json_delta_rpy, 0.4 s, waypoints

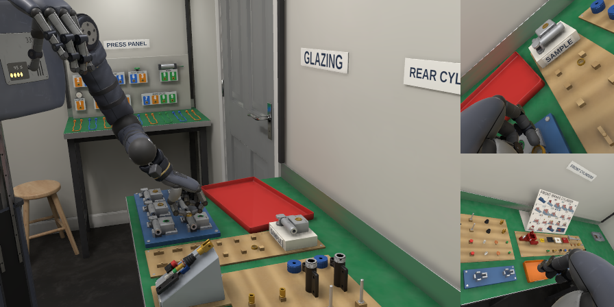R 461 -218 511, 0 0 -100, 100 0 0, 96, tips 15 -12 123, 21 106 124, 4 106 125, -13 107 122, -28 104 102. L 417 213 62, 2 2 -100, -74 -67 -3, 5, tips 18 -32 107, 19 -59 108, 7 -45 64, -10 -41 58, -22 -41 52. Base. Camera 1046 -774 566, -43 86 -27, 90 44 -3

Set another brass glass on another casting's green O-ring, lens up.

{"right": {"position": {"x": 0.0, "y": 0.2, "z": 0.2}}, "left": {"position": {"x": -66.9, "y": -7.2, "z": -14.6}, "rotation": {"roll": 0.0, "pitch": 0.3, "yaw": 0.1}, "grip": 0.00, "thumb": {"thumb_x": 0.4, "thumb_y": -2.8, "thumb_z": -2.3}, "index": {"index_x": 0.7, "index_y": 5.2, "index_z": -2.4}, "middle": {"middle_x": 0.0, "middle_y": -0.1, "middle_z": 0.0}, "ring": {"ring_x": -0.1, "ring_y": -0.1, "ring_z": -0.1}, "little": {"little_x": 0.6, "little_y": 0.8, "little_z": 0.6}}}
